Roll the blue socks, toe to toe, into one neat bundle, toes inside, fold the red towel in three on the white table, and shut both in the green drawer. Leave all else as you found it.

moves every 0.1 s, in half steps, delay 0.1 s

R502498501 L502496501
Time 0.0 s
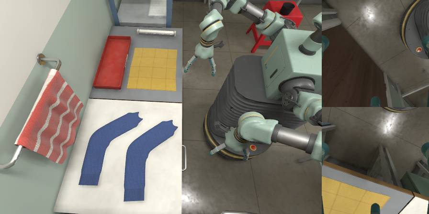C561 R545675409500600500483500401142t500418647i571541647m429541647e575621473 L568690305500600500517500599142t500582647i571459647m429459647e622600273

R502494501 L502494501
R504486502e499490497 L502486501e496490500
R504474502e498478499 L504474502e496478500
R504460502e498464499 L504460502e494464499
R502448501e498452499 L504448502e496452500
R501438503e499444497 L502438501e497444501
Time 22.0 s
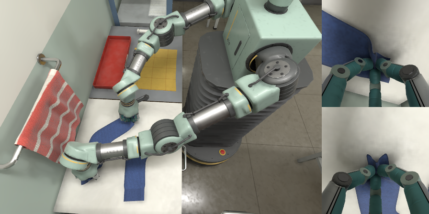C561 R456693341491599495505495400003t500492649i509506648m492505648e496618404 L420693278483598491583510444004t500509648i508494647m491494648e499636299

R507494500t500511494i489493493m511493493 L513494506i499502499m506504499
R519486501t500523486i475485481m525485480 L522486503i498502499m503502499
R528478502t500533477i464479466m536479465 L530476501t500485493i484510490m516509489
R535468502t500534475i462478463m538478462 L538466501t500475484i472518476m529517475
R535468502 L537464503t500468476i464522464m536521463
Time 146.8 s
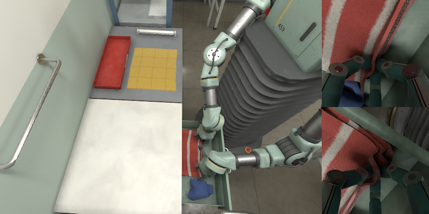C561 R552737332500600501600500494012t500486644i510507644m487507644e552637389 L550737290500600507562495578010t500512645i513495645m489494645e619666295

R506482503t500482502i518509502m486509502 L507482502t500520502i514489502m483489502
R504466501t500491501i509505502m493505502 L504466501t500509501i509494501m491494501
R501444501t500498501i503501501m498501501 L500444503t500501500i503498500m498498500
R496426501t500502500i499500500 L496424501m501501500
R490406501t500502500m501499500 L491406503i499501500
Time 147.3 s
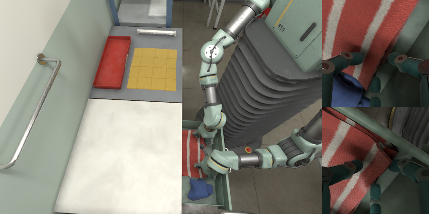C561 R552730332500600500600500494042t500471647i525514647m475515647e546633391 L550730290500600507562495578042t500529647i525485646m475485646e620666294

R486392503 L486390503
R480376502 L482376504
R479366504 L476366504
R473360509 L476362501500504500500e456454423
R471364516 L482368498499508501500e461426385
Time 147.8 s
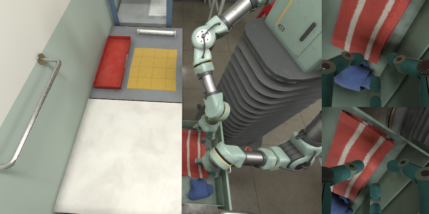C561 R548706332500600500600500494041t500472646i525514646m475514647e534616394 L546706291499600507562495578040t500528647i525486646m475486646e615662288

R464376538 L504390493496516504500e485426384
R459392562 L527418488494526508500
R453410590 L550446482493540513500
R450422609 L561466477491550517500
R447430621e455434615 L567476474490554518500e589506495
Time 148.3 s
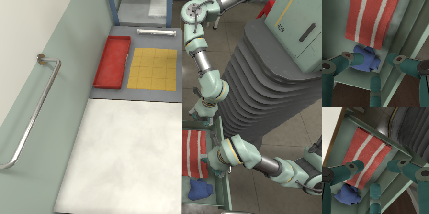C561 R540685344500600500600500494041t500472646i525515646m475514647e523600408 L551690288494600503577503564040t500528647i525486646m475486646e620652271

R447434624 L570482472488556520500e597512509
R448436619 L570484472487554518500e599512516
R451440614 L567484471487552518500e597510520
R460450594 L556486477490542515500e579508518
R470462573 L544488482491532511500e558504517
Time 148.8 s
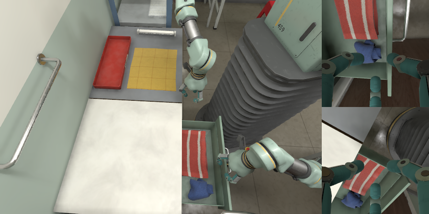C561 R529672367500600500600500494041t500472646i525515646m475514647e517588432 L563686282481598500593518532040t500528647i524486646m475486646e640654273

R482476545 L527492491494520506500
hold
L504498499
hold
hold
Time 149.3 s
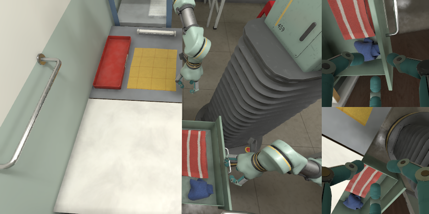C561 R527670373500600500600500494041t500472646i525515646m475514647e517585437 L566686280478598499595521523040t500528647i524486646m475486646e644654274

hold
L516502496500506503500
L530508488497514506500
L556518471496528510500e574512548
L574530459493536513500e595514567
L579546455493538513500e595516581
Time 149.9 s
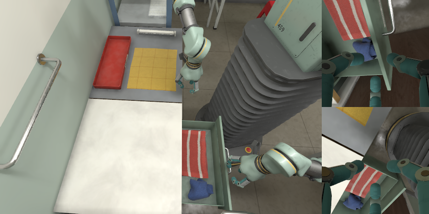C561 R527670373500600501600500494041t500472646i525515646m475514647e517585437 L571688278475597501596524514040t500528647i524486646m475486646e654656280

L570564460493534513500e576520588
L546584473494524508500e542528587
L521600485496514504500e510534582
L499600496e483536566
L480588502e468532550
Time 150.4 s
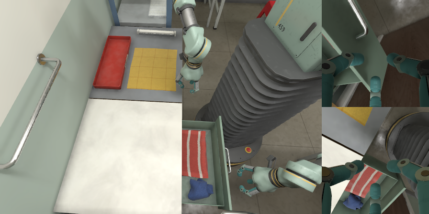C561 R527670373500600500600500494041t500472646i525515646m475514647e517585437 L582703271469595503595531496040t500528647i524486646m475486646e663661297

L463560505499502501500e457528530
L448534506499502504500
L428514506498500510500
L412504507500500517500
L397500508501500524500
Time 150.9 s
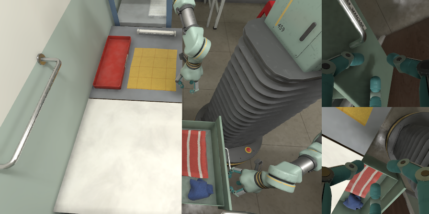C561 R527670373500600501600500494041t500472646i525515646m475514647e517585437 L573714271467594502594533494038t500528647i525489646m476489646e654665301

L377498510502500531500i501495501m498495501e423524518
L363498513502500534500i501491502m497491502e415524524
L360498513502500537500i501489503m497489503e416522525
L360496513502500537500i501487503m497487503e418516521
L363496513502498537500i501486503m496485503e418512518
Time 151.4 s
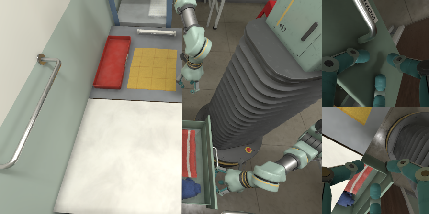C561 R527670373500600501600500494041t500472646i525515646m475514647e517585437 L551715272448585504585552495036t500528647i525496645m476496645e641669305

L367494512502498534500i501485502m496484503e415508515
L372492512501500533500i502483503m496483503e415506513
L384490509501500527500i502482503m496482503
L397488508501500521500i502481503m496481503
L412486507i503481503m496480503
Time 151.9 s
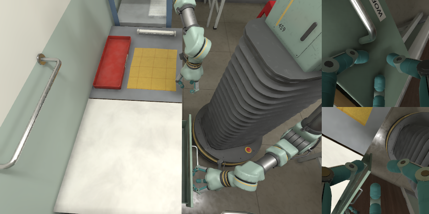C561 R527670373500600501600500494041t500472646i525515646m475514647e517585437 L528716274433574504574567495037t500528647i524494645m475494645e627671307

L426482507i503480503m496480503
L443482507i502479502m496479503
L460480505i502479502m497479503
L482476504i502479502m497478503
L503468503i503480502
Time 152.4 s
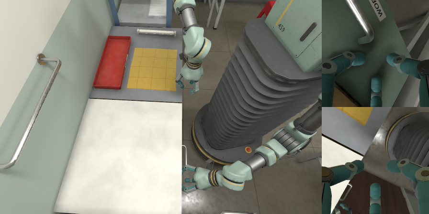C561 R527670373500600501600500494041t500472646i525515646m475514647e517585437 L519715275431572504572569495039t500528647i523487646m476488646e621670307

L521458502m497480502
L537452501e537502501
L550452499i503486501m497485501e547502499
L559454498i502492500m497494500e552500497
L567458497i500508500m502500499e557498492
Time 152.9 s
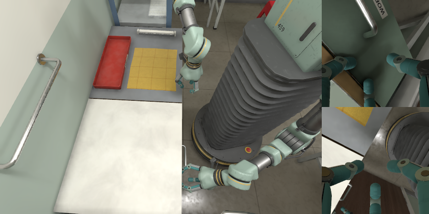C561 R526670373500600500600500494041t500472646i525515646m475514647e517585437 L524708275429571504571571496057t500528647i525468648m474468648e629670307

L564460497i499516499m504512499e554496492
L552466497i499517499m504513499
L537476498m502512499
L523486500m499510499
L510492502i499502500
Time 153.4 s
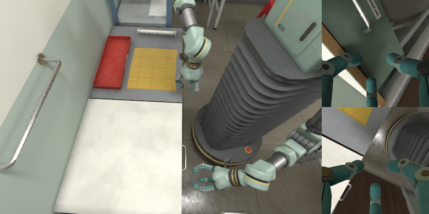C561 R527670373500600500600500494041t500472646i525515646m475514647e517585437 L535702274429571504570571496042t500528647i525484647m477481647e638670306

hold
Lm500501500
hold
hold
hold
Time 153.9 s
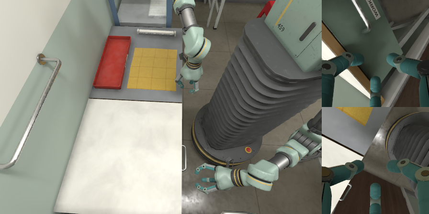C561 R527670373500600500600500494041t500472646i525515646m475514647e517585437 L536702274429571505571571496040t500528647i524486647m475486647e638670305

hold
hold
hold
hold
hold
